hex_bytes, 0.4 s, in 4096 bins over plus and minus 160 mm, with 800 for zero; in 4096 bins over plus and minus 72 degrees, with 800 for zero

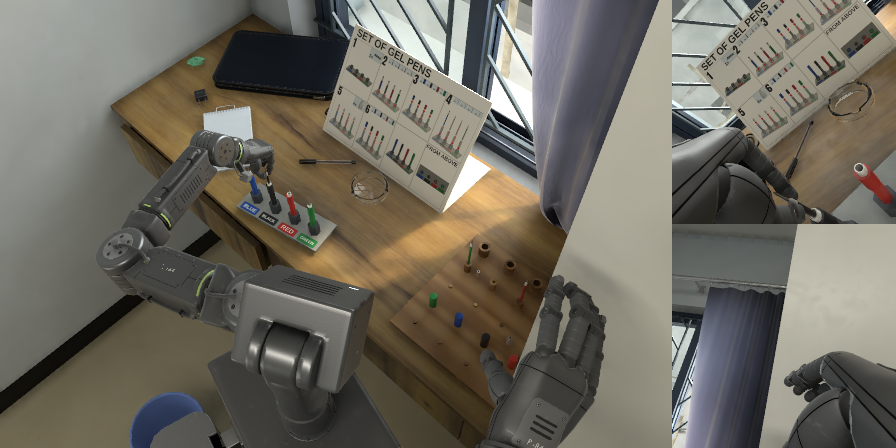R 123 525 248, 10 42 90, 57 -76 30, 81, tips 13 -10 103, 18 89 104, 3 90 105, -11 90 102, -24 88 86. L -252 1127 940, 3 100 3, -65 5 -76, 0, tips 13 -29 104, 14 -45 106, 5 -36 61, -8 -34 54, -18 -33 49. Base. Camera 2165, -7 82 57, 100 8 0

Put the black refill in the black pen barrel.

8008008008008008000008008008008008008008008008008008008008008008008067FC89F800800800FFF800800800800800800800800800800800800800800800800800800
